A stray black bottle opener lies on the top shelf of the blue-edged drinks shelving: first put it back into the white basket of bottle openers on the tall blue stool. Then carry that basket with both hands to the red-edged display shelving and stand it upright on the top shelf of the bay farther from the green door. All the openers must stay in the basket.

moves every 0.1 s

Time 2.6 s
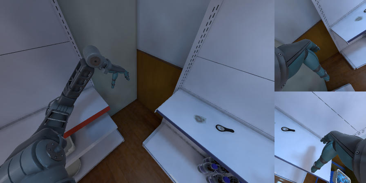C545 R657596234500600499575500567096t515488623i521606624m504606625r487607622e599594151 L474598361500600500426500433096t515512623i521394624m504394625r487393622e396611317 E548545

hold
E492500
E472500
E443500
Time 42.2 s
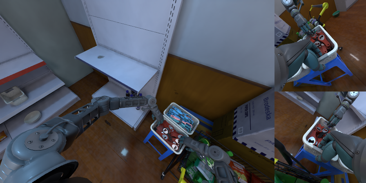C552 R587701272500600500430500572032t515523625i521570626m504570625r488570622e579632175 L541701320500600500430500571034t515477625i521428626m504429626r488429622e445626315 E546552

R500506501 L500506500t500499500i500502500m500501500
R500506500r500501500 L500504500i500501500
Rr500502500 L500503500
Rm500502501 Lt500501500
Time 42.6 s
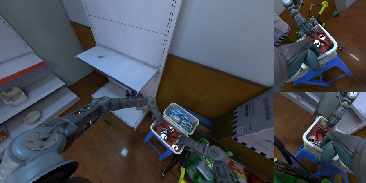C552 R587702272500600500430500572031t515523625i521570626m504569625r488569621e579632176 L541703320500600500430500571031t515476625i521430626m504430625r488430622e446627315 E546552

Rr500503501
Rm499503501r500504501
Rr499504501
Rm499503501r499504501
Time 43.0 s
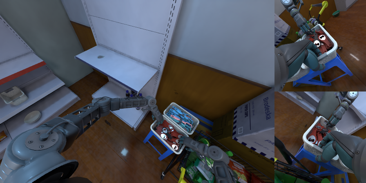C552 R587702272500600500430500572031t515523625i521570626m504569625r488570621e579632176 L541703320500600500430500571031t515476624i521430626m504430625r488430622e446627315 E546552

Rm500503501r499504501 L499499501
Rm500503501
Rr500505501
Rm500504501
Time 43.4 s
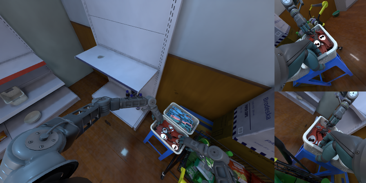C552 R587702272500600500430500572032t515523625i521570626m504570625r488570621e579632176 L541703320500600500430500571031t515476624i521430626m504430625r488430622e446627315 E546552

hold
Rr499505502
Rt500506500i500494500m500497501r500497501 Lt500495500i500506500m500505500r500505500
Rm500496501r500496501
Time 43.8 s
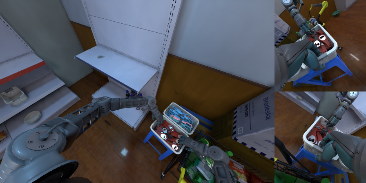C552 R587702272500600500431500572027t515526625i521567626m504569625r488569622e579632176 L541703320500600500430500571027t515474624i521433626m504432626r488432622e446627315 E546552

Ri500494500m500496500r500495500 Lt500495500i500506500m500506500r500505500
Rt500505500i500494500m500495500r500495500 Lt500496500i500506500m500506500r500505500
Rt500504500i500494500m500495500r500495500 Lt500496500i500506500m500506500r500505500
Rt500504500i500494500r500495500 Lt500496500i500506500m500506500r500505500
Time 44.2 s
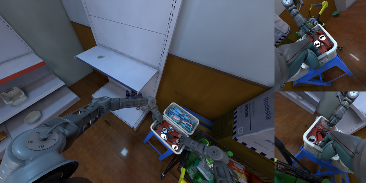C552 R587703272500600500430500572014t515532625i521560626m504562625r488562622e579632176 L541703320500600500430500571014t515469624i521440626m504439626r488439622e446627315 E546552

Rt500505500i500494500m500496501r500495500 Lt500496500i500506500m500506500r500505500
Rt500505500i500494500m500496500r500495500 Lt499496500i500506500m500506500r500505500
Rt500505500i500493500m500495500r500495500 Lt499496500i500502500m500506500r500506500
Rt500505500i500498499m500495500r500499500 Lt500495500i500501499m500506500r500500499
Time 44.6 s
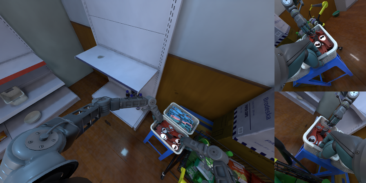C552 R587703272500600500430500572005t515537625i521556627m504557625r487558622e579632176 L541703320500600500430500572004t515464624i521444626m504446626r487443622e446627315 E546552

Rm500495500 Lt500495500r500499499
Rt500500499m500495500 Lt500495500m500502499
Rt500509497i499491498m500498499r500497499 Lt500495500
Rt502524490i499482494m500495497r500495498 Lt502486495i499509497m501507497r500502499
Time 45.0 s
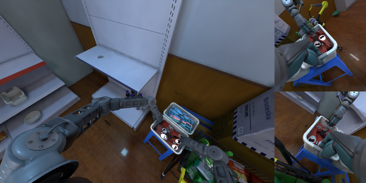C552 R587703272500600500430500572002t515538624i521556626m504553626r487558622e579632176 L541703320500600500430500572000t515461625i521443626m504447626r487441622e446627315 E546552

Rt505537481i498475489m500491494r501493497 Lt504473486i499518492m501512494r501505498
Rt506539477i497473486m500490494r501493497 Lt506463477i498525488m501515492r501507497
R500496500t505538478 L500496500r501506498
R500491500i497473486m501492496 L500491500t505466480m501512494e497494505
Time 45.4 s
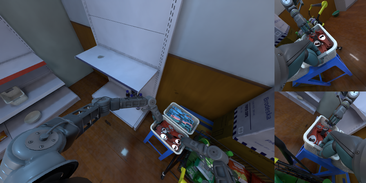C552 R587703272500600499430501572000t515541624i521553626m503551623r488556621e579632176 L540703320500600500430500572000t517456623i522446625m507451624r488444621e446627315 E546552

R501485502501500500500m502493496 L501484501t504467480
R502478503 L503479503
R502468502 L503472502
R501461501 L501464501
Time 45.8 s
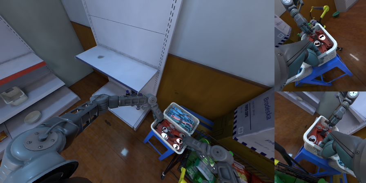C552 R587694272500600500430500572000t515541624i521553626m505551623r488556621e581631174 L540694320500600500430500572000t516457623i522446625m504452625r488444621e444624317 E546552

R499456499 L498454498
R494452495e513487485 L494449495
R489450490e513486480 L490449490
R485451484e511488478 L485453484500500500500
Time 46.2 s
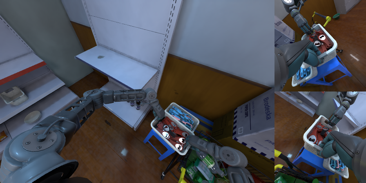C552 R583675269500600500430500572000t515541624i521553626m505551623r488556621e586626167 L537675316500600500430500572000t516457623i522447625m504452625r488444621e436618322 E546552

R481453481e509489477 L481455480
R479455479e508489477 L479455479
R479456480e507488479 L479455480
R479456480t506537478m500494497e507487481 L479456480
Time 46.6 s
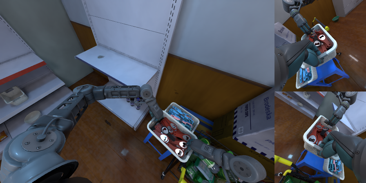C552 R574656260500600500431500572000t515541624i521553626m505551623r488556621e589621158 L528656307500600500430500572000t516457623i522446625m504452625r488444621e425611325 E546552

R479457480 L480457480
R480458480 L480459480
R482462482 L482463482t504466480m501510495r500505498
R485468486 L486469486
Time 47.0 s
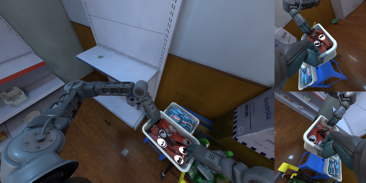C552 R566640252500600500431500572000t515541623i521553626m504551624r488556621e591616151 L519641299500600500430500572000t516457623i522447625m503452625r488444621e417604327 E546552

R490476490 L490476490
R493482493 L493482493
R496489496 L496489496e497494501
R499494498 L499494499e499495501
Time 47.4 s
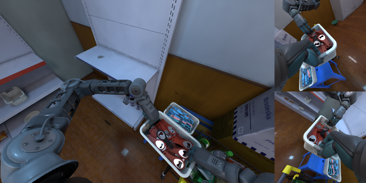C552 R563635249500600500431500572000t515541623i521553626m504551624r488556621e592614149 L516635296500600500431500572000t515457623i522447624m502452625r487444620e415601327 E546552

R500496500500499500500 Le500497501
R501497501
hold
hold
hold
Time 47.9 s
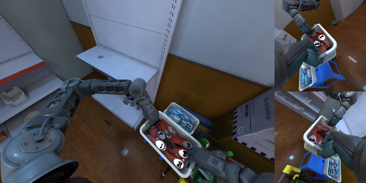C552 R563635249500600500430500571000t515542623i521554626m504551624r488556621e592614149 L516635296500600500430500572000t515457623i522447624m502452625r487444620e415600327 E546552

R501497501 L502497501
hold
R501497501 L501498501501499500500
Rt506536479i497472485m500495498 L501498501
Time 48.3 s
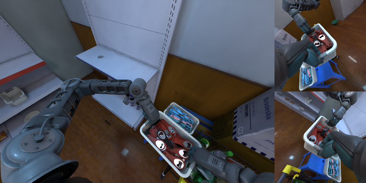C552 R563635249500600500430500571000t515541623i521554626m504551624r488556621e592614149 L517635296500600500430500572000t515457623i522447624m502452625r487444620e415601327 E546552

hold
hold
B500501501
B499503504
B499506507
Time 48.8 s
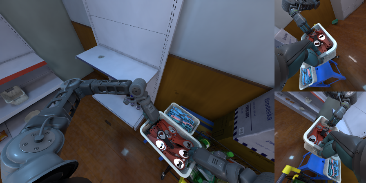C552 R563634249500600500430500571000t515541624i521553626m504551624r488556621e592614149 L517635296500600500430500572000t515457623i522447624m502452625r487444620e415601327 E546552

B499508509
B498511511
B498513514
Lt504466480i497522488r501505498 B498516517
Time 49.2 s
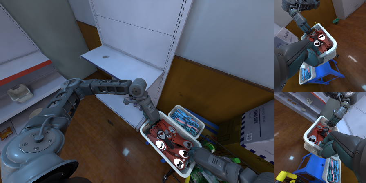C552 R563635249500600500430500571000t515541624i521553626m504551624r488556621e593614148 L517635296500600500430500572000t515457623i522447624m502452625r487444620e416601327 E546552

R500497502 B497518520
B497521522
B498524524
B498527526
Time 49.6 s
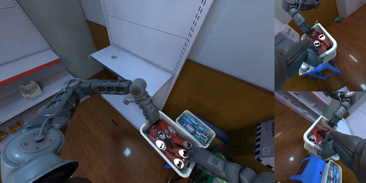C552 R563635249500600500430500571000t515541624i521553626m504551624r488556621e593614148 L517635296500600500430500572000t515457623i522447624m502452625r487445620e417601327 E546552

B497530529
B498533532
B499536534
B500539535
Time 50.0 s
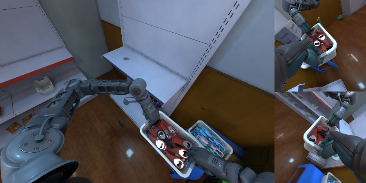C552 R563635249500600500430500571000t515541624i521553626m504551624r488556621e593614147 L517635296500600500430500572000t515457623i522447624m502452625r487445620e418601326 E546552

B501542537
B502545540
B504548542
B506551543
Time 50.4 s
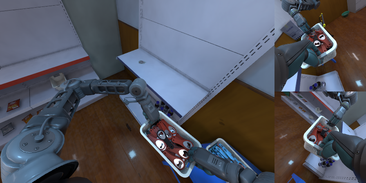C552 R563635249500600500430500571000t515541624i521553626m504551624r488556621e593614146 L517635296500600500430500572000t515457623i522447624m502452625r487445620e418600326 E546552

B507554545
B509557546
B512559548
B515561549
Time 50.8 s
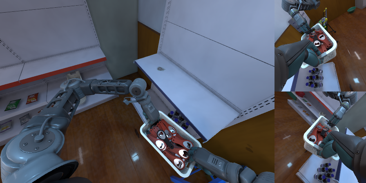C552 R563635249500600500430500571000t515541624i521553626m504551624r488556621e593614144 L517635296500600500430500571000t515457623i522447624m502452625r487445620e419601325 E546552

B518563550
B521565551
B524566553
Ri497471484 B527567554
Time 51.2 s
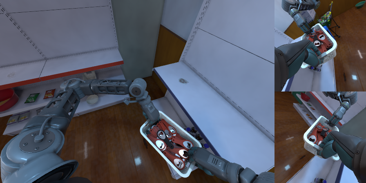C552 R563635249500600500430500571000t515541624i521553626m504551624r488556621e593614144 L517635296500600500430500571000t515457623i522447624m502452625r487445620e419601325 E546552

B530567554
B534567554
B537566555
B540566555
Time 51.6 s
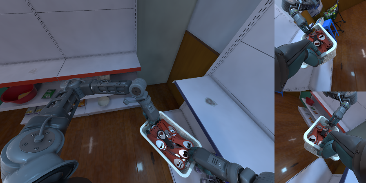C552 R563635249500600500430500571000t515541624i521553626m504551624r488556621e592614143 L517635296500600500430500571000t515457623i522447624m502452625r487445620e418601324 E546552

B543565556
B546563556
B549561556
B551559555
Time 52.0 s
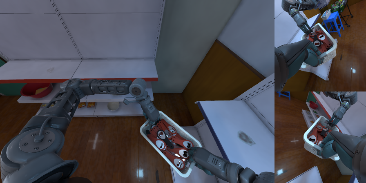C552 R563635249500600500430500571000t515541624i521553626m504551624r488556621e591614143 L517635296500600500430500571000t515457623i522447624m502452625r487445620e417601324 E546552

B553556555
B555553555
Lm503510494r501505498 B555550555
B556547554
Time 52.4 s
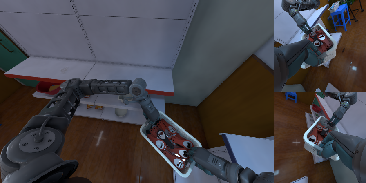C552 R563635249500600500430500571000t515541624i521553626m504551624r488556621e592614150 L517635296500600500430500571000t515457623i522447624m502452624r487445620e415601327 E546552

B557543553
B557540551
B556537550
B556533550
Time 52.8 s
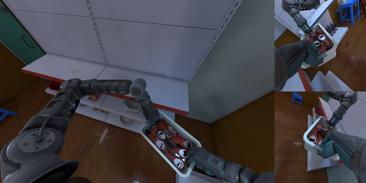C552 R563635249500600500430500571000t515541624i521553626m504551624r488556621e590614144 L517635296500600500430500572000t515457623i522448624m502453624r488445620e416601325 E546552

B555529549
B553527547
Rt505536480m501496499 B551524545
B550520544
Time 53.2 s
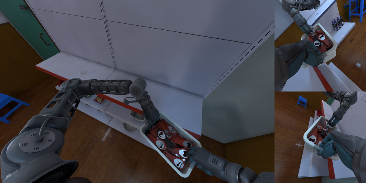C552 R563635249500600500430500571000t515541624i521553626m504551624r488556621e592614150 L517635296500600500430500572000t515457623i522447624m502453624r488445620e415601327 E546552

B547517542
B545515540
B542513539
B540511537
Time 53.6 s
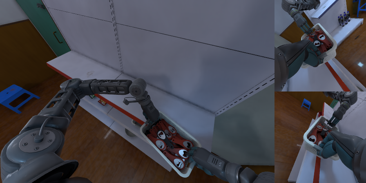C552 R563635249500600500430500571000t515541624i521553626m505551625r488556621e591614146 L517635296500600500430500572000t515457623i522447624m502453624r488445620e415601326 E546552

B537509534
B534507532
B531506530
B529505528
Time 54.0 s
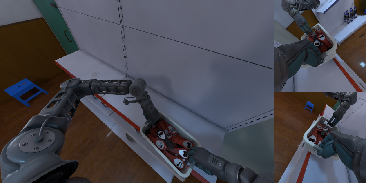C552 R563634249500600500430500571000t515541624i521553626m505551625r488556621e591614147 L517635296500600500430500572000t515457623i522447624m502453624r488445620e415601327 E546552

B526503526
B523502523
B520502520
B517502518
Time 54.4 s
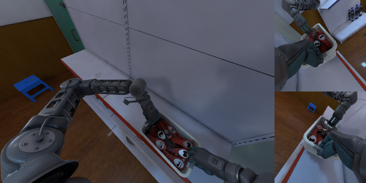C552 R563634249500600500430500571000t515541624i521553626m505551625r488556621e591614148 L517635296500600500430500572000t515457623i522447624m503453624r488445620e415601327 E546552

Li498523488r501505498 B515501516
B512501513
B510501510
Li499522489 B507500507
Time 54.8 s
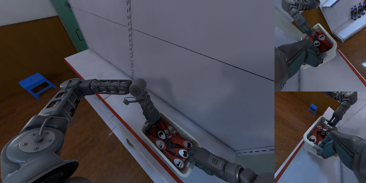C552 R563634249500600500430500571000t515541624i521553626m505551625r488556621e592614150 L517635296500600500430500572000t514457623i520447624m502453624r488445620e415601327 E546552

B505500505
hold
hold
hold
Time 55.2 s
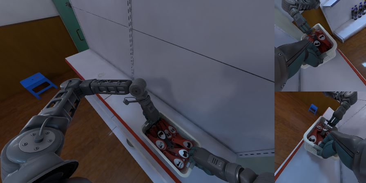C552 R563635249500600500430500571000t515541624i521553626m505551625r488556621e593614150 L517635296500600500430500572000t515457623i520447624m502453624r488445620e415601327 E546552

hold
hold
Rt506536480i497470483m500496498
hold
hold
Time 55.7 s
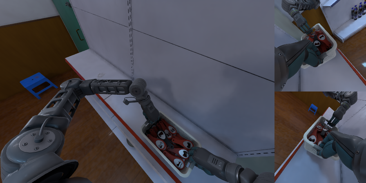C552 R563635249500600500430500571000t515541624i521553626m505551624r488555621e592614150 L517635296500600500430500572000t515457623i520447624m502453624r488445620e415601327 E546552

R505498505 L505498505
R509499509 L509499509
R515501515 L515501515
R519502520 L519503520
